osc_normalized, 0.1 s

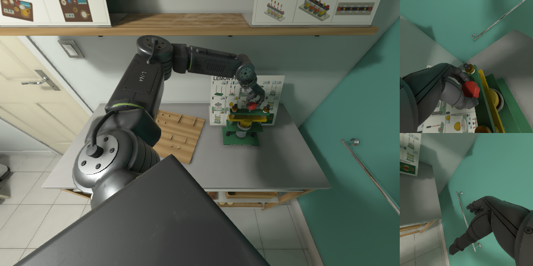R 520 -229 406, 0 0 -100, 100 0 0, 81, tips 13 -10 103, 18 89 104, 3 90 105, -11 90 102, -24 88 86. L 609 255 254, -2 2 -100, -88 47 2, 37, tips 15 -14 105, 19 -64 105, 5 -64 105, -8 -34 49, -18 -33 44. Base. Head 48 52. Camera 104 56 664, 41 46 -79, 74 -67 0

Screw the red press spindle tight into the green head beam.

[0.000, 0.000, 0.000, 0.000, 0.000, 0.000, -1.00, 0.000, 0.000, 0.000, 0.000, 0.000, 0.000, 0.000, 0.000, 0.000, 0.000, 0.000, 0.000, 0.000, 0.000, 0.000, 0.000, 0.000, 0.000, 0.000, 0.006, -0.329, 0.45, -0.008, 0.001, -0.005, 0.000, 0.000, 0.000, 0.000, 0.000, 0.000, 0.000, 0.000, 0.000, -0.002, -0.007, -0.003, 0.000, 0.000, 0.000, 0.000, 0.000]
